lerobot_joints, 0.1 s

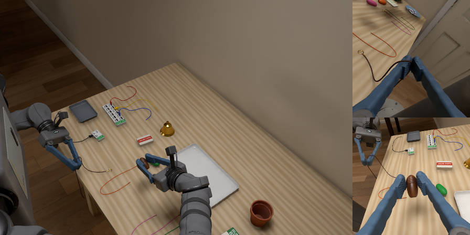R joints 85 35 -112 95 -29 49 -114, 447 41 939, -30 87 -40, 95 32 0, 21. L joints -45 17 20 137 -107 85 -79, 234 150 884, 35 -90 -27, -80 -43 41, 0. Camera 231 -620 1830, 31 64 -70, 92 -39 5
{"right_j1.pos": 85.1, "right_j2.pos": 35.3, "right_j3.pos": -111.8, "right_j4.pos": 95.4, "right_j5.pos": -28.7, "right_j6.pos": 49.4, "right_j7.pos": -113.7, "right_grip.pos": 17, "left_j1.pos": -45.3, "left_j2.pos": 17.1, "left_j3.pos": 19.7, "left_j4.pos": 137.0, "left_j5.pos": -106.7, "left_j6.pos": 84.7, "left_j7.pos": -78.9, "left_grip.pos": 0}

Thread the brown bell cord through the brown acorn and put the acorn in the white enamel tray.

{"right_j1.pos": 79.7, "right_j2.pos": 35.9, "right_j3.pos": -106.1, "right_j4.pos": 95.8, "right_j5.pos": -23.8, "right_j6.pos": 52.0, "right_j7.pos": -119.3, "right_grip.pos": 0, "left_j1.pos": -33.8, "left_j2.pos": 23.8, "left_j3.pos": 20.4, "left_j4.pos": 135.2, "left_j5.pos": -102.8, "left_j6.pos": 92.8, "left_j7.pos": -63.5, "left_grip.pos": 0}
